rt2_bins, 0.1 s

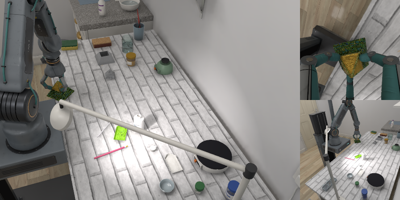R 204 339 42, -4 0 -100, 100 -2 -4, 51, tips 0 -34 136, 29 17 135, -29 17 135. Camera 211 -840 1003, 28 68 -68, 94 -35 4

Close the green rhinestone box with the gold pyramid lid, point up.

0 127 128 127 128 128 128 169 128 126 129 129 130 129 126 128 129
